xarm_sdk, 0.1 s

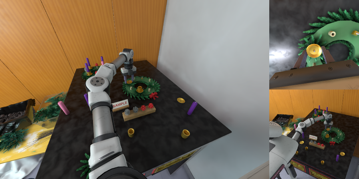R 883 -187 51, 0 0 -100, 14 -99 0, 50. Base. Head -18 38. Camera 252 -27 471, 75 -25 -62, -31 -95 0
arm.set_servo_cartesian([883.5, -186.6, 50.5, -180.0, 0.0, 7.8])
arm.set_gripper_position(384)
base.move(0.0, 0.0, 0.0)
head.move(-18.2, 38.1)

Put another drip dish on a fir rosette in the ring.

arm.set_servo_cartesian([883.5, -186.6, 49.5, -179.9, 0.0, 7.8])
arm.set_gripper_position(469)
base.move(-0.1, 0.0, 0.0)
